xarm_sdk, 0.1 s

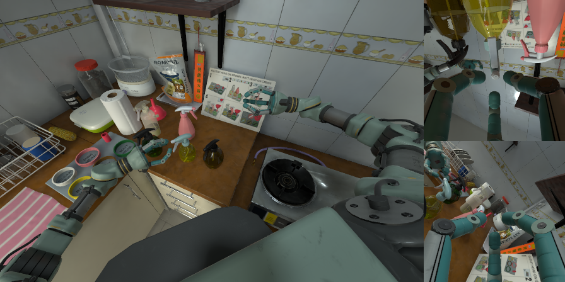R 543 -366 299, 52 85 1, 79 -49 37, 26, tips 0 -21 147, 18 10 146, -18 11 146. L 561 -18 159, 24 -97 0, 88 22 -41, 30, tips 0 23 146, 20 -11 146, -20 -11 147. Base. Head -22 49. Camera 99 -33 672, 61 -25 -75, -38 -92 0
right.set_servo_cartesian([542.7, -365.6, 298.7, 88.6, -68.3, 150.0])
right.set_gripper_position(158)
right.move_thumb(0.0, -21.4, 146.8)
right.move_index(18.4, 10.0, 146.4)
right.move_middle(-18.2, 11.1, 146.1)
left.set_servo_cartesian([560.8, -17.7, 159.2, -90.1, 65.6, -166.3])
left.set_gripper_position(177)
left.move_thumb(0.0, 23.1, 146.4)
left.move_index(19.6, -11.4, 146.5)
left.move_middle(-19.6, -11.1, 146.6)
base.move(0.0, 0.0, 0.0)
head.move(-22.4, 48.7)

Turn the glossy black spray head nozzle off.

right.set_servo_cartesian([542.4, -365.0, 299.1, 88.7, -68.3, 149.8])
right.set_gripper_position(157)
right.move_thumb(0.0, -21.0, 147.0)
right.move_index(18.3, 10.0, 146.3)
right.move_middle(-18.3, 11.0, 146.1)
left.set_servo_cartesian([542.4, -21.8, 159.8, -89.6, 50.3, -163.9])
left.set_gripper_position(181)
left.move_thumb(0.0, 23.4, 146.4)
left.move_index(20.1, -11.6, 146.5)
left.move_middle(-20.0, -11.2, 146.6)
base.move(-0.2, 0.0, 0.0)
